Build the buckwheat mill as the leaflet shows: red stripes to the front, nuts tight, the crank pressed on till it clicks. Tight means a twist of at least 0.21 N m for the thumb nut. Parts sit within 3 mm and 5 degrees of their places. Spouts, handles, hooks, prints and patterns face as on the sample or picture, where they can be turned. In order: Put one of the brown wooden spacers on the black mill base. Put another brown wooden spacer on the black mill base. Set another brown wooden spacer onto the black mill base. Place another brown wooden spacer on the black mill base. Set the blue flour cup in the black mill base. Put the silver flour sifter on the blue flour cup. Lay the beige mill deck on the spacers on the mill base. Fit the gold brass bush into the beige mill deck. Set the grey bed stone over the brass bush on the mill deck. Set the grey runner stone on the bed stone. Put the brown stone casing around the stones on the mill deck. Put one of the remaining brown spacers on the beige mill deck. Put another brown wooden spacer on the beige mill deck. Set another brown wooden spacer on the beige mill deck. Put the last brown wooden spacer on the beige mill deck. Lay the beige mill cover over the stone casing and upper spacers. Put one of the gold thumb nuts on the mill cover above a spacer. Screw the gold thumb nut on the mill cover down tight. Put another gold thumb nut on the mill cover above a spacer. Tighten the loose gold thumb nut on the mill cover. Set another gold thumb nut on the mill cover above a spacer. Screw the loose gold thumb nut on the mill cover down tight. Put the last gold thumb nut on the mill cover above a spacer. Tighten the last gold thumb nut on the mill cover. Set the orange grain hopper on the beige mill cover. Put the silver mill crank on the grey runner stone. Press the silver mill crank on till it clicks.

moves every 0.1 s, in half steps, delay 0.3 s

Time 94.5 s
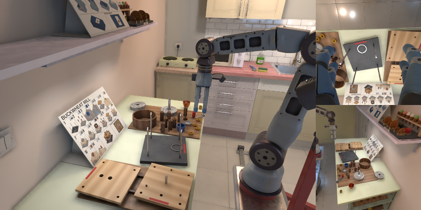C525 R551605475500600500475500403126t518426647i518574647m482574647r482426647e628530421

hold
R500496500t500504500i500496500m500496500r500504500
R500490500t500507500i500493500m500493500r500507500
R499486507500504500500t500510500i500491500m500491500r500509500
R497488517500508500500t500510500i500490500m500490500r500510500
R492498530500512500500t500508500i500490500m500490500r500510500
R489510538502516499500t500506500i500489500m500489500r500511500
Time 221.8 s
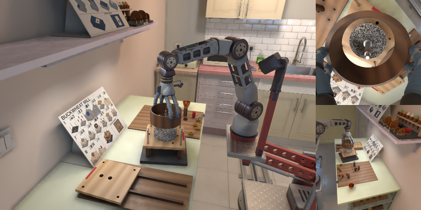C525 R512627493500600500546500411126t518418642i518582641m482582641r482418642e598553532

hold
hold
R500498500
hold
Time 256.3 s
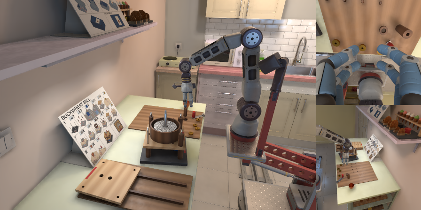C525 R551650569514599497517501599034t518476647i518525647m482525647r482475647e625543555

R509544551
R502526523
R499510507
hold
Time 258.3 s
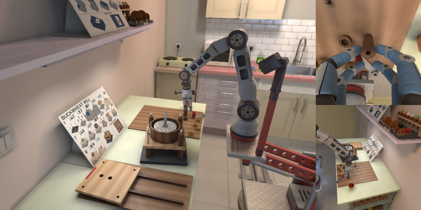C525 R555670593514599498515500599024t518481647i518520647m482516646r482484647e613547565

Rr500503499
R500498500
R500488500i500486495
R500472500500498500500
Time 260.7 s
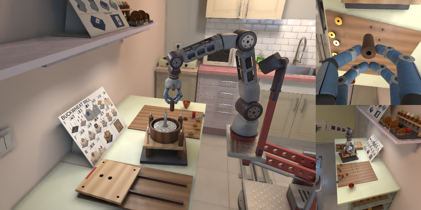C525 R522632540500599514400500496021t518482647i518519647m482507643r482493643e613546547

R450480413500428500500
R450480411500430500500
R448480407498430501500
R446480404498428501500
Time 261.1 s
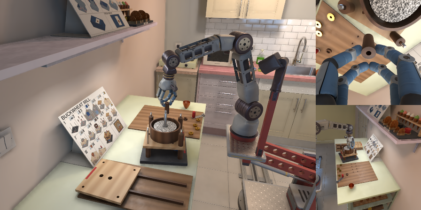C525 R512628523493599511414500448021t518482647i518519647m482507643r482493643e606548542

R445480397498428501500
R444482394499430503500
R444482389498434501500
R447488392500442500500
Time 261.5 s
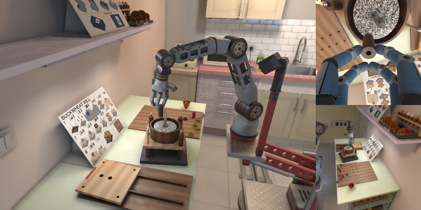C525 R501624504488599506450500413021t518482647i518519647m482507643r482493643e597553535

R458502416500458500500
R474512444498474501500
R485512474498488501500
hold
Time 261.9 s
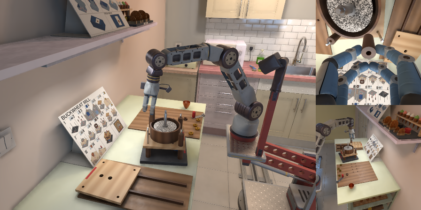C525 R490620482487599500494499400021t518482647i518519647m482507643r482493643e583564524

hold
hold
hold
hold
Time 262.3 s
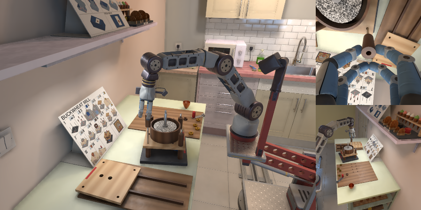C525 R486622474487599498507499400021t518482647i518519647m482507643r482493643e578570519

R500504500
R498510501
R498512501
R498510501
R500508500
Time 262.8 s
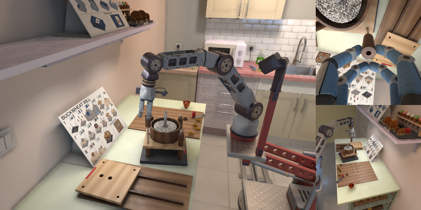C525 R486622474487599498506499400021t518482647i518519647m482507643r482493643e579569519

R500508500
R500506500
hold
hold
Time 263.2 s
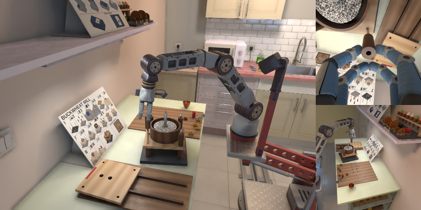C525 R486625474487599498506499400021t518482647i518519647m482507643r482493643e579569519

hold
R500534500
R500568500
R500592500
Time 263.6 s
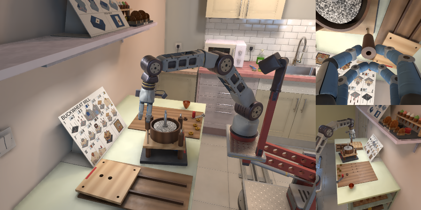C525 R486625474487599498506499400021t518482647i518519647m482507643r482493643e579569519

R503588501
R500570500
R500544500
R500520500
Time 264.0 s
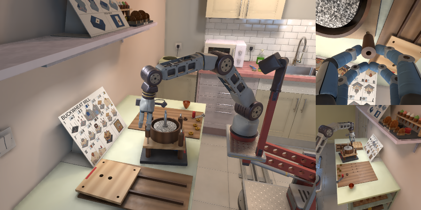C525 R486639474487599498506499400021t518482647i518519647m482507643r482493643e579569519

hold
hold
hold
hold
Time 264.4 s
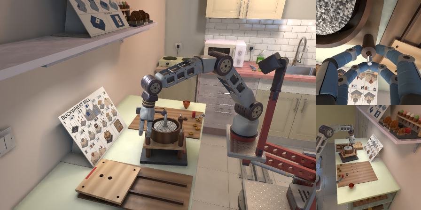C525 R486647474487599498506499400021t518483647i518519647m482507643r482493643e578570519

R500500500t500504499i500493498m500499500r500501500
R500502500t500501500i500499500m500499500r500501500
Rt500499500i500501500m500501500r500499500
R500500500
Rt500499500i500501500m500502500r500498500
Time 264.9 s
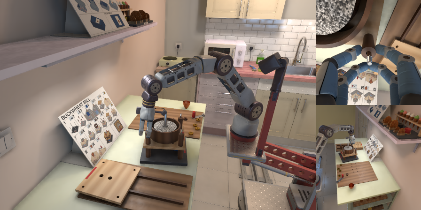C525 R486647474487599498506499400022t518482647i518520647m482508643r482493643e578570519

Rt500499500m500502500r500498500
Rt500495499i500505499m500506500r500494500
Rt500494499i500505499m500511502r500488502
Rt500496500m500512503r500487503
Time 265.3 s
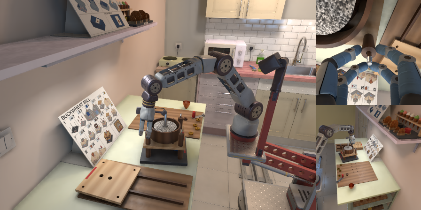C525 R486647474487599498506499400025t518481647i518522647m482509643r482492643e578570519

Rt500499500i500501500m500509502r500490502
R500494500i500499500m500506501r500494501
R500464500m500503501
R500430500m500502501
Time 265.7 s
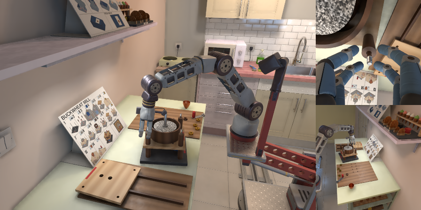C525 R486647474487599498506499400035t518475647i518526646m482520645r482480646e578570519

R500414500
R500424500
R500452500
hold
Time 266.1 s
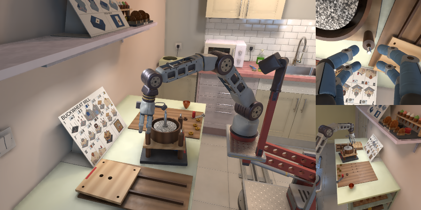C525 R486638474486599498506499400034t518475646i518525646m482524647r482476646e579569519

hold
hold
B500501500
B500507500
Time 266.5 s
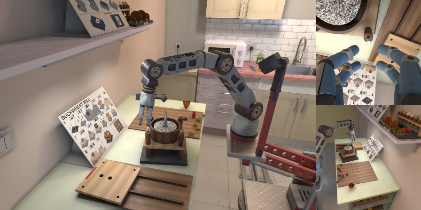C525 R486630474487599498506499400034t518475646i518525646m482524647r482476646e579569520

R500500500 B500518500
B500531500
B500543500
B500553500
B501561500
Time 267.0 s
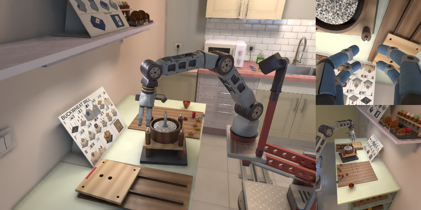C525 R485630472487599498506499400034t518475646i518525646m482524647r482476646e578569517

B501566500
B500569500
B500568500
B500565499
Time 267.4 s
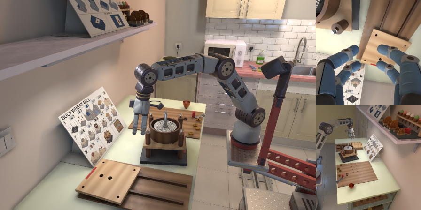C525 R480630452487599498506499400034t518475646i518525646m482524647r482476646e573569497

B500558499
B500550500
B500539500
B500528500
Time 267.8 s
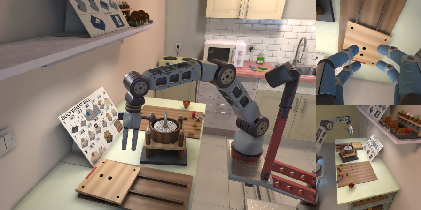C525 R473630425487599498506499400034t518475646i518525646m482524647r482476646e566569470

B500514500
hold
hold
hold
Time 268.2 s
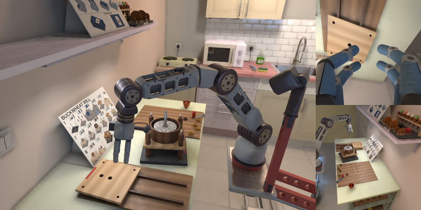C525 R469630409487599498506499400034t518475646i518525646m482524647r482476646e562569454

hold
hold
R495490504500496500500t500498500i500502500m500503500r500497501
R485486511498492501500t500494500i500506500m500506500r500493501
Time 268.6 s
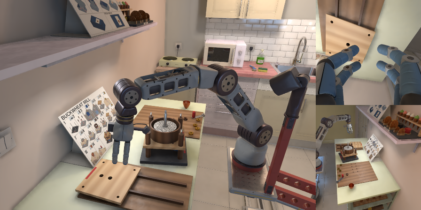C525 R469630408487599498506499400034t518475646i518525646m482524647r482476646e562569453

R464510523494478501500t500491500i500509500m500509500r500490500
R444542537489464501500t500492500i500508500m500508500r500491500
R431568550486448502500
R426574554483438506500
R423582553483430510500r500499500
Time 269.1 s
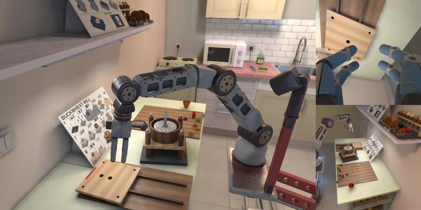C525 R466629410486599495513497401044t518470646i518530647m482530647r482470647e560570454

R423584553481426516500
R425582553480428518500
R426582554479432521500
R429584551482438522500
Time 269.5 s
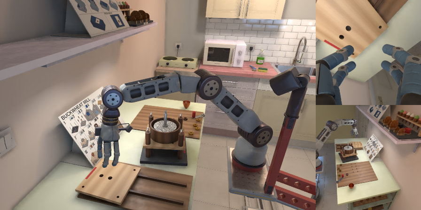C525 R451644420489597479552488416053t518465646i518534646m482534647r482465647e548578461

R433582547483448521500
R451572532488464517500
R470554521492478511500
R488528508
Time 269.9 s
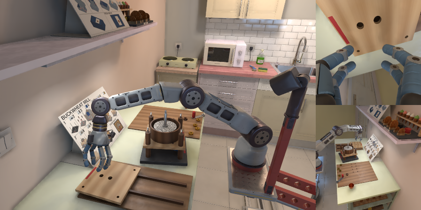C525 R436661430491591461587488452054t518465646i518535646m482534647r482465647e535594470

R495512504
hold
hold
hold
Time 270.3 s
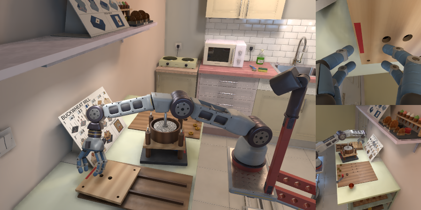C525 R429672435492588453595492469054t518465646i518535646m482534647r482465647e528607475

hold
hold
R501500502
hold
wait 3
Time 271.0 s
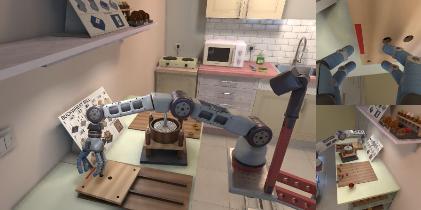C525 R429672435492588453595492469054t518465646i518535646m482534647r482465647e528607475

R500504500
R500508500
R500510500
R502510499
R502510499
R500510500
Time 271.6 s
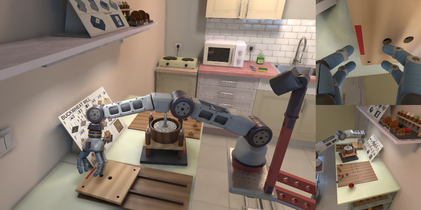C525 R429673435492588453595492469054t518465646i518535646m482534647r482465647e528607475

R498510501
R500512500
R500512500
R500514500
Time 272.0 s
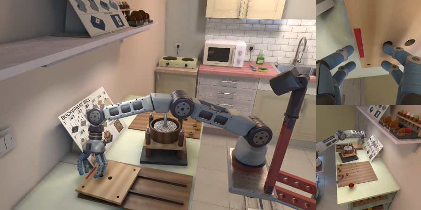C525 R429675435492588453595492469054t518465646i518535646m482534647r482465647e528607475

R500518500
R500510500
R500508500
hold
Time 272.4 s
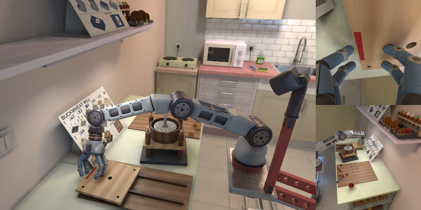C525 R429677435492588453595492469055t518465646i518536646m482534647r482465647e527608475

hold
Ri500499501
Rt500503500i500500501m500496500r500504500
Rt500505500m500495500r500505500
Rm500495500r500505500
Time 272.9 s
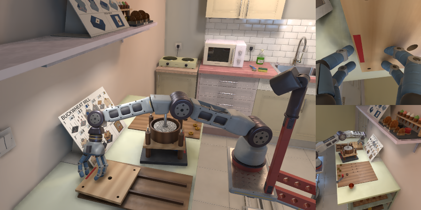C525 R429678435492588453595492469055t518465646i518536646m482534647r482465647e527608475

Rt500505500m500495500r500505500
Rt500505500m500495500r500505500
Rt500505500m500495500r500505500
Rt500499500i500499500m500495500r500505500
Ri500499500m500495500r500505500
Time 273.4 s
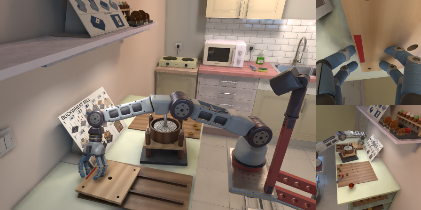C525 R429678435492588453595492469050t518470647i518537647m482529647r482470647e527608475

Ri500499500m500495500r500505500
Rm500495500r500505500
Rm500495500r500505500
Rm500495500r500501500
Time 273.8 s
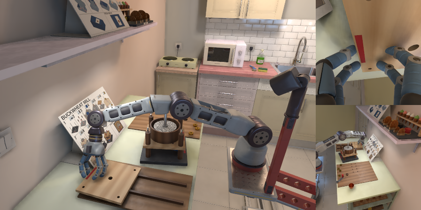C525 R429678435492588453595492469051t518471647i518538647m482523647r482476647e527608475

Ri500499500m500495500
Ri500499500m500494500
Rm500494500
Ri500499500m500494500
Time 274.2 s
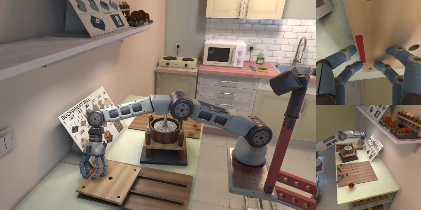C525 R429678435492588453595492469052t518471647i518538647m482517647r482480647e527608475

Ri500499500m500494500
Ri500499500m500494500
Rt500501500i500498500m500498499r500502499
Rt500515496i500478496m500481490r500521492
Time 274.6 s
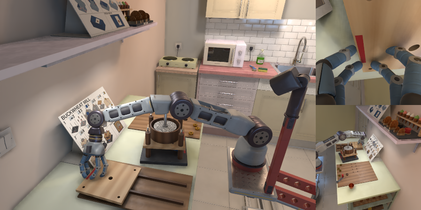C525 R429678435492588453595492469052t518471647i518539647m482511647r482480647e527608475

Rt500529489i500458486m500466475r500538479
Rt500534483i500446475m500461466r500549466
Rt500531484i500444474m500474477r500547467
Rt500530485
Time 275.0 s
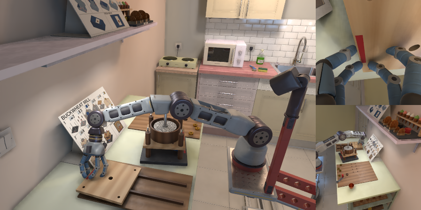C525 R429678435492588453595492469049t518474646i518539646m482503645r482480647e527608475

Ri500446476
Rt500529485
hold
R498496501500500500500
R498486501500500496500
R498474501499500494500
R497468499497500495500
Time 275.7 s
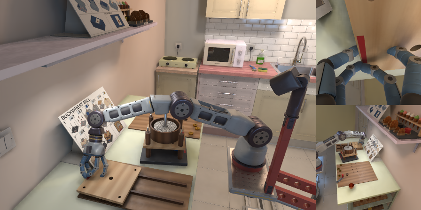C525 R429678435492588453595492469045t518478645i518539646m482491638r482482646e527608475

R500472500497500495500
R501484502
hold
hold
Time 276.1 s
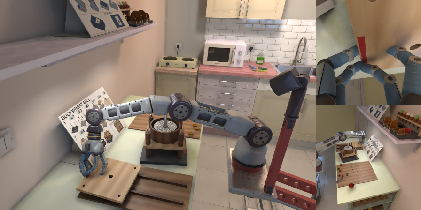C525 R429675435494588453594489469045t518478645i518539646m482491638r482483646e526611475

Rt501528486
R502490499
R503476501500500496500
R504460500
R504446500
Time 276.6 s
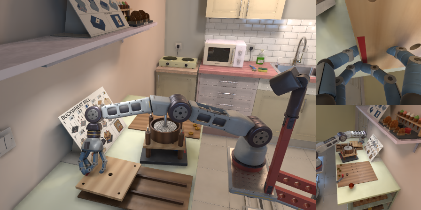C525 R429673435495588452594488469045t518478645i518539646m482491638r482483646e526612475

R509432505499504498500
R511420515499514498500
R520416528499526498500
R528424542498536496500
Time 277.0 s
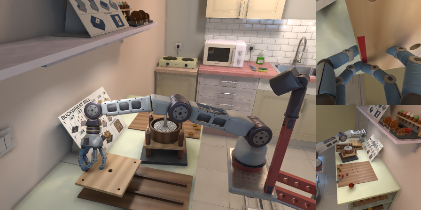C525 R429666435496588452594487469045t518478645i518539646m482491638r482483646e526612475

R539434550498542496500
R546444556501544497500
R550450556501544497500
R552456555501544497500
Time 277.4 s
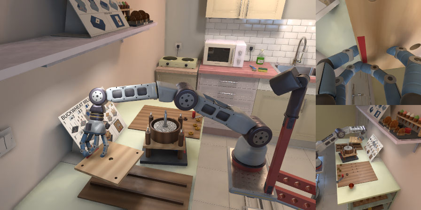C525 R432651440488588453588487454045t518478645i518539646m482491638r482483646e534594478

R554460554499544498500
R556462553499542498500
R558464553499542498500
R558468548501544497500t500527487i500445475
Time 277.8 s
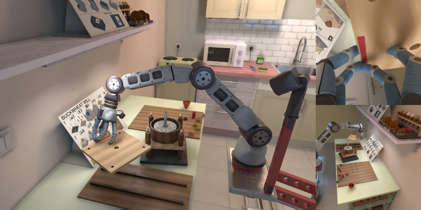C525 R441640451474588459569488429045t518478645i518539646m482491638r482482646e551572482

R561468546501544497500
R560470543499544498500
R561470540499542498500
R562472537498542496500
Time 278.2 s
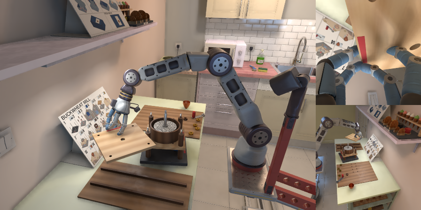C525 R452633462463588470544488411045t518478645i518539646m482491638r482482646e569558484

R563470535498544496500
R564472532497544499500
R565474529499544498500
R564474528499544498500
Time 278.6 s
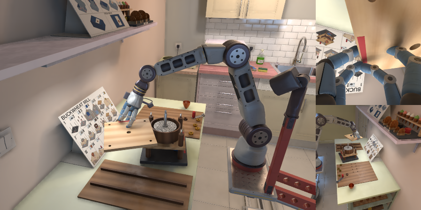C525 R464628471455588483516489402045t518478645i518539646m482491638r482482646e585550484

R562474524499544498500
R564474523498544501500
R563476521498544501500
R563478517497544499500
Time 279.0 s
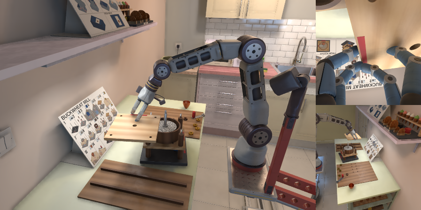C525 R477623478453588498484489402045t518478645i518539646m482491638r482482646e599545484

R560480516497544499500
R561480513498544501500
R561480513498546501500
R561480511498544501500
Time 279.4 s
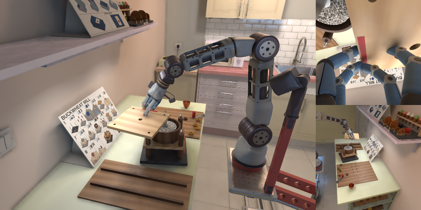C525 R490618483454588513455490411045t518478645i518539646m482491638r482482646e611542484

R558482510498544501500
R557482509498544501500
R555486509500544500500
R555486509500544500500
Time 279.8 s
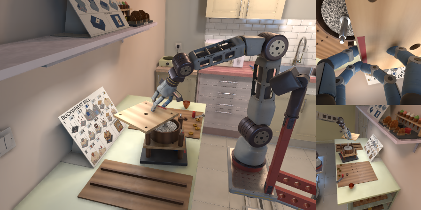C525 R502614486460587527430490429045t518478645i518539646m482491638r482482646e620542484

R553488509498544501500
R553488509498544501500t501527488i499445474
R552490511498544501500
R552492513498544501500
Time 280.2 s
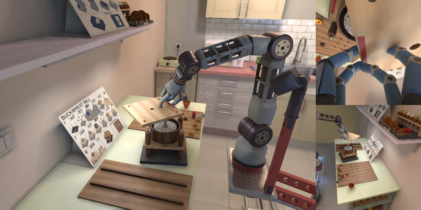C525 R514612489471587539412491454045t518478645i518539646m482491638r482482646e625541485

R551502514501544502500
R549514515501542502500
R540528514501534502500
R526534512498520501500
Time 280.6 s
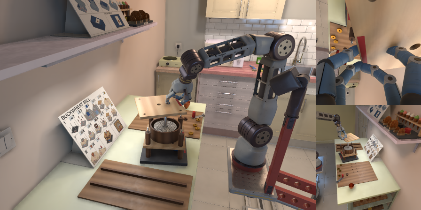C525 R525610491484587546402491484045t519478645i518539646m482491638r482482646e627541485

R512532507
R504516503
hold
hold
